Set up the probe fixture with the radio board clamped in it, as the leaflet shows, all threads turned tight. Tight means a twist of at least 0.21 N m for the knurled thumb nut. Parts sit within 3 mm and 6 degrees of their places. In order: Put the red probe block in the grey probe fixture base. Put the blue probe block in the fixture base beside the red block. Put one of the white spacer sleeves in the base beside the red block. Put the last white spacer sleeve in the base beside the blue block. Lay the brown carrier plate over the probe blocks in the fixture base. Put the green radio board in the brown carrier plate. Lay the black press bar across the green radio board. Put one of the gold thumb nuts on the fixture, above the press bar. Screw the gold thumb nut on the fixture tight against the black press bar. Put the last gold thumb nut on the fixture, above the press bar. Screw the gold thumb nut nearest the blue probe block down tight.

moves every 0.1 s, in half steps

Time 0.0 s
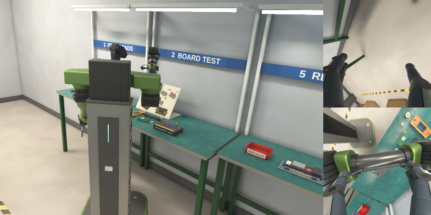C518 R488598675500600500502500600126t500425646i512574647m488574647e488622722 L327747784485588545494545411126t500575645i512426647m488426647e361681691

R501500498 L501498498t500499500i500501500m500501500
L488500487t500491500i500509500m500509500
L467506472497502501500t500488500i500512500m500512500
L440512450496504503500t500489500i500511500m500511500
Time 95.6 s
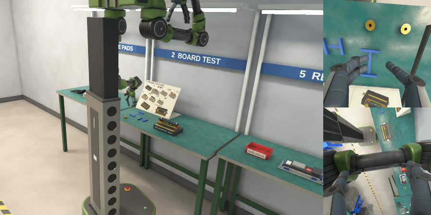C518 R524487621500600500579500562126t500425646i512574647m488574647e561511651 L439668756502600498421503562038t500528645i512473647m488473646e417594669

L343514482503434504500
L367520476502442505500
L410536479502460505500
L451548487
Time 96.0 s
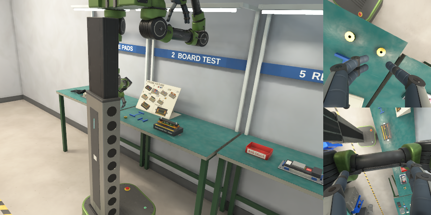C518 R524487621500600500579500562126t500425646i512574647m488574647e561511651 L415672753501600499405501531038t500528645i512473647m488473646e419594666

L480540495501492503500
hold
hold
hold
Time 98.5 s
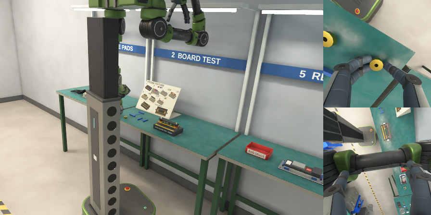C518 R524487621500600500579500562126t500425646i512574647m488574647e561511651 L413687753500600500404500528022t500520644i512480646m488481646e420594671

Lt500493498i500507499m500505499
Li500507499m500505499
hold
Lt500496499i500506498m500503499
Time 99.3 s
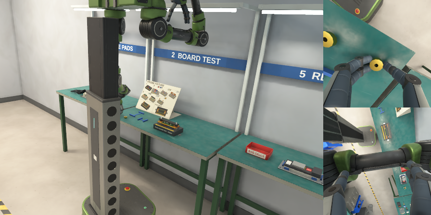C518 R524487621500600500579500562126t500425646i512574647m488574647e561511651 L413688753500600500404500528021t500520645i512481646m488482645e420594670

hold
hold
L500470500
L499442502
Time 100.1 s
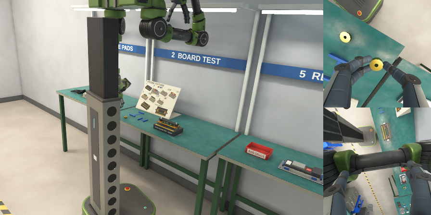C518 R524487621500600500579500562126t500425646i512574647m488574647e561511651 L415672753500600500404500529021t500520645i512481646m488482645e419594665

L580470511501516498500t500492497i500508498m500506498
L611482511499522497500t500491497
L638486506499526497500i500509497m500507498
L655486495499530497500
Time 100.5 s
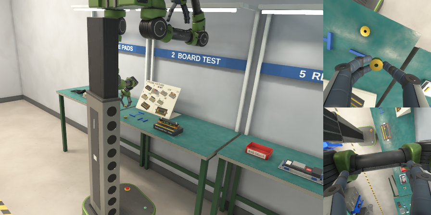C518 R524487621500600500579500562126t500425646i512574647m488574647e561511651 L434668755501600500409501541020t500519644i512481646m488482645e418594668

L662484480499530497500
L663484465500532496500
L659484450498532495500
L655484437498532495500
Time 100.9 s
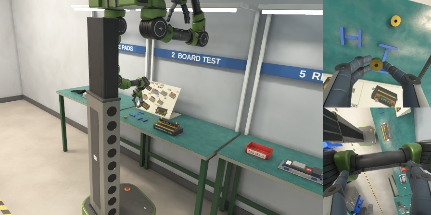C518 R524487621500600500579500562126t500425646i512574647m488574647e561511651 L461666749502600500418502557020t500519644i512481646m488482646e418594674

L649484422497530496500
L642482412499530497500
L633482399498530499500
L627480389496530498500
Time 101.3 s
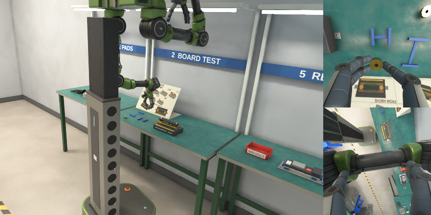C518 R524487621500600500579500562126t500425646i512574647m488574647e561511651 L485663735502600499429502571020t500519644i512481646m488482646e422594678

L615482378496530498500
L606480370496530498500
L592480365498528499500
L581480366498526499500
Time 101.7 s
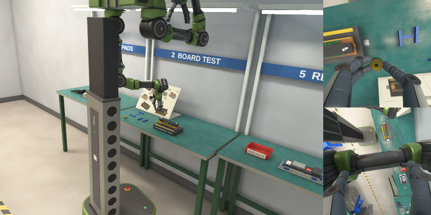C518 R524487621500600500579500562126t500425646i512574647m488574647e561511651 L503660713502600498442503582020t500519644i512481646m488482646e428594680

L561486378498524499500
L544494399498520499500
L526510430
L514526458498506499500
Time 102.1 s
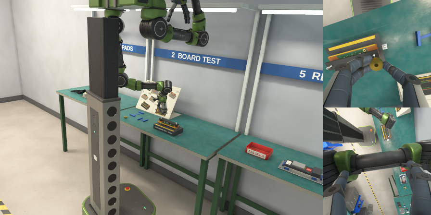C518 R525487621500600500579500562126t500425646i512574647m488574647e561511651 L510659698502600498451503587020t500519644i512481646m488482646e432594679

L505526480t500493498i500507498m500505498
L501514494498502499500t500495499i500506498m500504499
L498504499
hold
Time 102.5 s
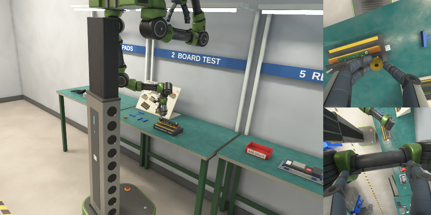C518 R525487621500600500579500562126t500425646i512574647m488574647e561511651 L511662696502600497452504588021t500520645i512481646m488482646e433594678

hold
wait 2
L496500498503500499500
L497502496504500500500
L497506496
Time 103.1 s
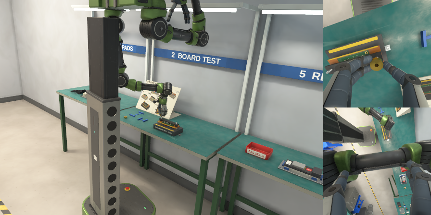C518 R525487621500600500579500562126t500425646i512574647m488574647e561511651 L511663695502600498452503588021t500520645i512481646m488482646e433594678

L497510496
L496512498
L496514498
L498514499
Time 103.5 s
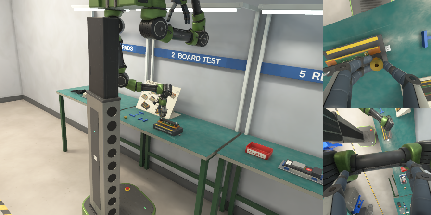C518 R524487621500600500579500562126t500425646i512574647m488574647e561511651 L511665695502600499452502588021t500520645i512481646m488483646e433594678

L498512499
hold
hold
hold
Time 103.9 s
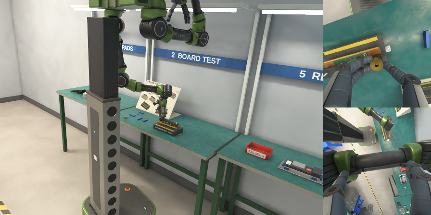C518 R525487621500600500579500562126t500425646i512574647m488574647e561511651 L511666695502600499452502588021t500520645i512481646m488483646e433594678

L498496499502514501500
L499494502503528504500i500504499
L500494500503548504500t500495498i500503499m500503499
L500496500502564501500i500504499
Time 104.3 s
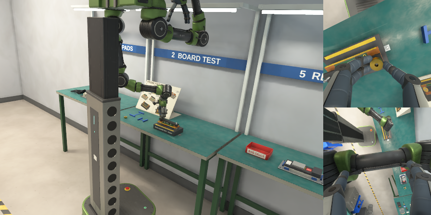C518 R525487621500600500579500562126t500425646i512574647m488574647e561511651 L511666696500600500464500593021t500520645i512481646m488482646e432594678

L500496500500586500500
L500496500501602498500t500494499i500506499m500504499
L498496499501612498500t500493498m500505498
L498498499501616498500i500507498
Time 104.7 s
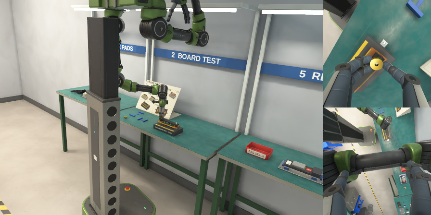C518 R524487621500600500579500562126t500425646i512574647m488574647e561511651 L511666695500600499518501598021t500519645i512481647m488483646e423594678

L498498499501618498500t500494498m500504499
L498498499501618498500t500495499i500505498m500503499
L498498499501616498500t500496499
L498498499501606498500t500497499i500503499m500502499
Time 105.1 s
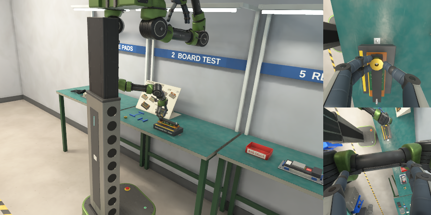C518 R524487621500600500579500562126t500425646i512574647m488574647e561511651 L511666695499600500577501564021t500520645i512481647m488483646e413594677

L498498499501548498500t500498500i500501500m500501500
L497498501501478498500t500501500i500499500m500499500
L497498501500420500500t500502500i500498500m500498500
L499500502500386500500t500503500i500497500m500497500
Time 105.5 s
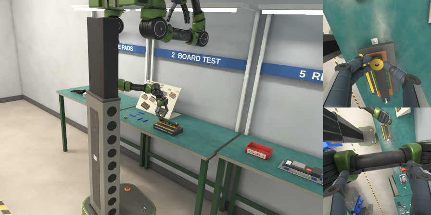C518 R524487621500600500579500562126t500425646i512574647m488574647e561511651 L511666695499600500580501560024t500522646i512480647m488481646e413594677

L499500502501372498500i500496500m500497500
L499498502501364498500t500502499i500497500
L498498499501364498500
L498498499502362501500t500501500i500499500m500499500
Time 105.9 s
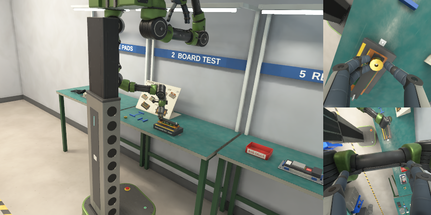C518 R524487621500600500579500562126t500425646i512574647m488574647e561511651 L511666696501600499516501599029t500524645i512476647m488479646e423594678

L498498499502364501500t500499500i500502499
L498498499501364503500t500491498i500508498m500506499
L497498501499404502500t500496501i500505500m500503501
L498498499499486502500t500498500i500502500m500502500
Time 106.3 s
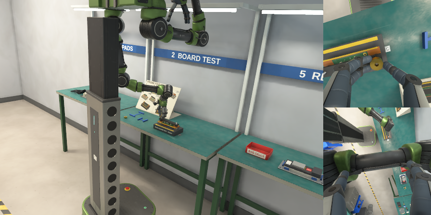C518 R525487621500600500579500562126t500425646i512574647m488574647e561511651 L511666695501600500444500583022t500520645i512480646m488481646e436593678

L498498499500566500500t500491497i500507498m500506498
L498498499500616500500t500483492i500513495m500512495
L498498499500632500500t500487494i500511496m500509497
L498496499500636500500t500487496i500511497m500509498
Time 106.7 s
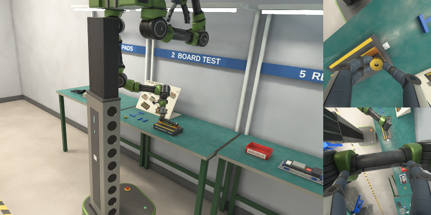C518 R524487621500600500579500562126t500425646i512574647m488574647e561511651 L511666696500600499490501599019t500519644i512482646m488483645e428594678

L498496499501638498500t500488496i500510497
L498496499501638498500
L498498499502634496500t500489496i500509497m500507497
L498498499502624496500t500491497i500507498m500506498
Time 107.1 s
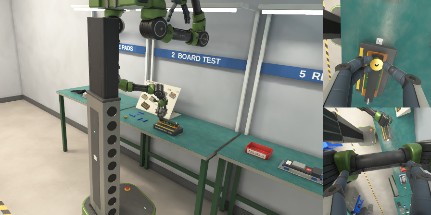C518 R525487621500600500579500562126t500425646i512574647m488574647e561511651 L511666695499600499556502583019t500519644i512482646m488483646e416594678

L498498499502608496500t500493498i500505499m500504499
L498496499502548496500t500497499i500502499m500502499
L497498501501478498500t500501500i500499500m500499500
L499498502501420498500t500502500i500498500m500498500
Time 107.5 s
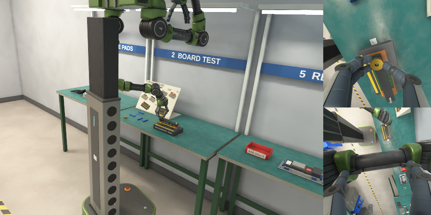C518 R524487621500600500579500562126t500425646i512574647m488574647e561511651 L511666695499600500587501549021t500520645i512481646m488483646e412594677

L499498502500386500500t500502500i500497500m500497500
L499498502501372498500t500502500i500497500
L500498500501364498500
L500498500503364499500t500500499
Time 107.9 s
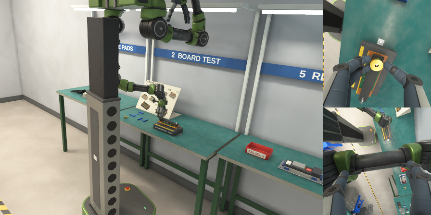C518 R524487621500600500579500562126t500425646i512574647m488574647e561511651 L511666696500600499535501593027t500523645i512478646m488479646e420594678

L498498499502364501500
L498498499500364500500t500497501i500504501m500502501
L496498498500364500500t500498501i500504500
L498498499500404500500t500498501i500503500
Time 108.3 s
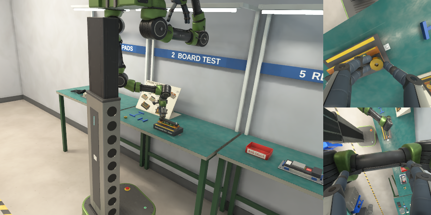C518 R525487621500600500579500562126t500425646i512574647m488574647e561511651 L511666695501600500467501594025t500522645i512479647m488480647e433594678

L498498499501486503500t500495498i500505498m500506498
L500498500499566502500t500488495i500511496m500510496
L498498499499614502500t500489496i500510497
L498498499500632500500t500493498i500508498m500505499
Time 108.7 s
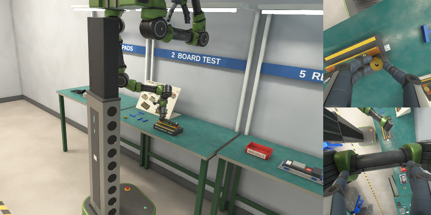C518 R525487621500600500579500562126t500425646i512574647m488574647e561511651 L511666695500600499471501596020t500519644i512481646m488484646e431594678

L498496499501636498500i500507498m500504499
L500496500501638498500t500493498i500507498m500505499
L500498500501638498500t500492498
L500498500501632498500
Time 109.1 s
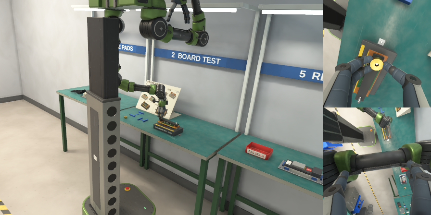C518 R524487621500600500579500562126t500425646i512574647m488574647e561511651 L511666695499600499548501588020t500520644i512482646m488483646e418594678

L498498499502624496500
L498498499500612496500t500494498i500506498m500504498
L500498500500578496500t500495499m500503499
L500498500500542496500t500496499i500505499
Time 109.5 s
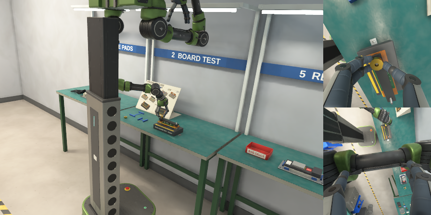C518 R524487621500600500579500562126t500425646i512574647m488574647e561511651 L511666695499600500592501540020t500520645i512481646m488483646e411594677

hold
Li500505499m500503499
Lt500497499
Li500505498
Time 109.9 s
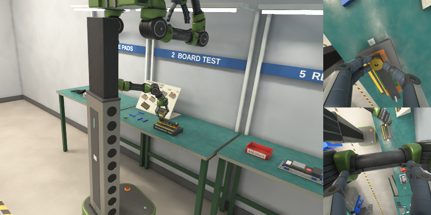C518 R524487621500600500579500562126t500425646i512574647m488574647e561511651 L511666695500600500594499534021t500520645i512481647m488482646e411594676

L497498501499484502500t500499499i500503499m500502499
L497498501499450502500t500499500i500501500m500501500
L497498501499418502500t500501500i500498500m500499500
L498498499500390500500t500502500i500497500m500497500
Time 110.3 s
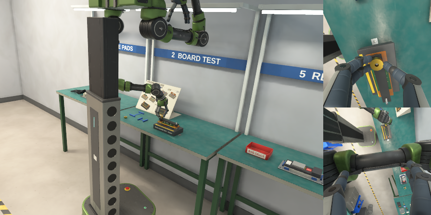C518 R524487621500600500579500562126t500425646i512574647m488574647e561511651 L511666695499600499580501560024t500521645i512480647m488481647e412594677

L498498499501376498500t500503500i500496500m500496500
L497498501501366498500
L499498502503364499500t500502500
L500498500503362499500t500501500i500498500m500498500
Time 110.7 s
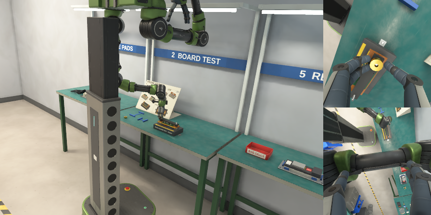C518 R524487621500600500579500562126t500425646i512574647m488574647e561511651 L511666696500600499516501599030t500524645i512477647m488478647e421594678

L500498500502364501500t500497500i500504500m500503500
L498498499500364500500t500496500i500505500
L498498499499374502500t500496500
L498498499499444502500t500495499i500504499m500504499
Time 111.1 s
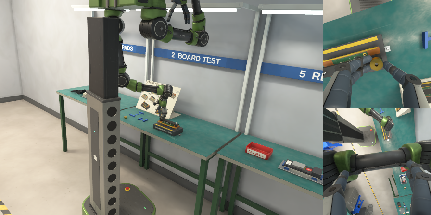C518 R525487621500600500579500562126t500425646i512574647m488574647e561511651 L511666696501600500450500587024t500521645i512480647m488480647e434594678

L498498499499528502500t500491497i500508497m500508498
L498500499500596500500t500493497i500506497m500506498
L498498499500626500500t500493498i500507498
L498498499502636501500m500503499
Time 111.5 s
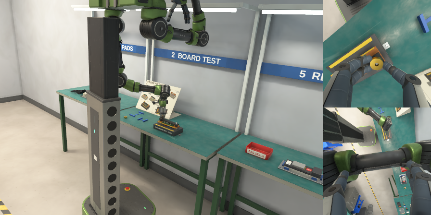C518 R525487621500600500579500562126t500425646i512574647m488574647e561511651 L511666695500600499480501598021t500520645i512480646m488483646e429594678

L498498499502638501500t500492498i500508498m500504499
L498498499501638498500m500505499
L498498499501636498500i500507498m500504499
L498498499499628497500t500493498
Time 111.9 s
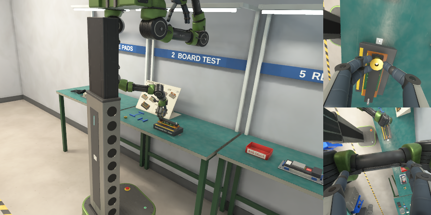C518 R525487621500600500579500562126t500425646i512574647m488574647e561511651 L511666695499600500564501577020t500520645i512481647m488483646e417594678

L498498499499620497500t500494498i500506498m500503499
L497498501500580496500t500497499i500503499m500502499
L497498501502512496500t500499500i500501500m500501500
L497498501501446498500t500501500i500499500m500499500
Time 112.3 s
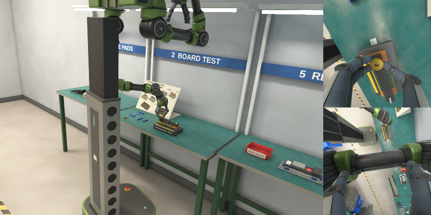C518 R524487621500600500579500562126t500425646i512574647m488574647e561511651 L511666695499600500587500549022t500521645i512480647m488483646e412594677

L499498502500400500500t500502500i500497500m500497500
L499498502501378498500t500503500i500496500m500496500
L499498502501368498500
L500498500501364498500
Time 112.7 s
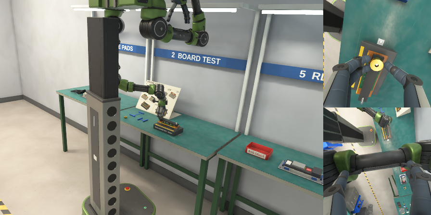C518 R524487621500600500579500562126t500425646i512574647m488574647e561511651 L511666696500600499535501593029t500524645i512477647m488479646e418594678

L500498500501364498500m500499500
L498498499502364501500t500497500i500504500m500503500
L498498499502364501500t500497499i500503499m500502499
L498498499501372503500t500489497i500509498m500508498
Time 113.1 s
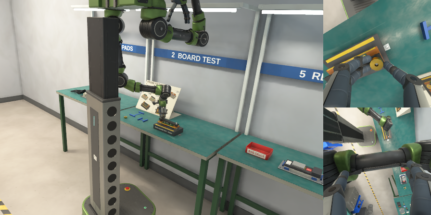C518 R524487621500600500579500562126t500425646i512574647m488574647e561511651 L511666695501600500467501594026t500522645i512479647m488480646e431594678

L498498499499444502500t500481493i500514495m500514495
L498498499499530502500t500482492i500515495m500514495
L498498499500598500500t500485494i500513496m500511497
L498496499500626500500t500487495i500512496m500509497
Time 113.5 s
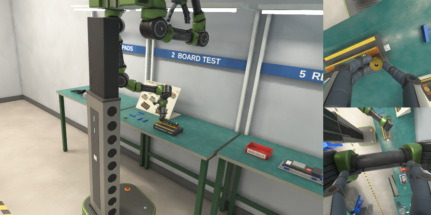C518 R525487621500600500579500562126t500425646i512574647m488574647e561511651 L511666696500600499471501596019t500518644i512481646m488483645e432594678

L498496499500634500500t500488496i500511497m500509498
L498498499503636499500t500489496m500508498
L498498499501638498500i500510497
L498498499501636498500t500490497i500509497m500507498
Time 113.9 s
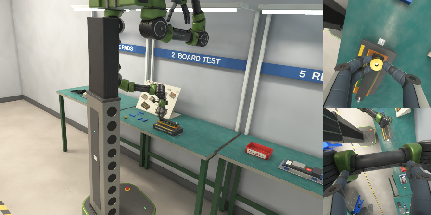C518 R525487621500600500579500562126t500425646i512574647m488574647e561511651 L511666695499600499547501588019t500519644i512481646m488484646e420594678

L498498499501630498500t500491497i500508497m500506498
L498498499502620496500t500492498m500505499
L498498499502582496500t500495499i500504499m500503499
L497498501502512496500t500499500i500501500m500501500
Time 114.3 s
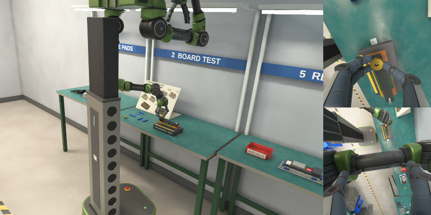C518 R524487621500600500579500562126t500425646i512574647m488574647e561511651 L511666695499600500589501545021t500520645i512481646m488483646e412594677

L499498502501446498500t500501500i500499500m500499500
L499498502498400499500t500502500i500497500m500497500
L499498502501378498500t500502499i500497500m500497500
L497498501501368498500i500497500
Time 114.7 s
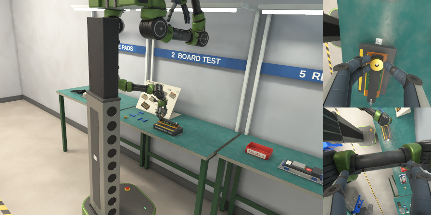C518 R524487621500600500579500562126t500425646i512574647m488574647e561511651 L511666695499600499553501585026t500523645i512478646m488480646e416594678

L500498500503364499500
L500498500503364499500
L498498499502364501500t500499501i500503500m500502500
L498498499500364500500t500498501i500504500
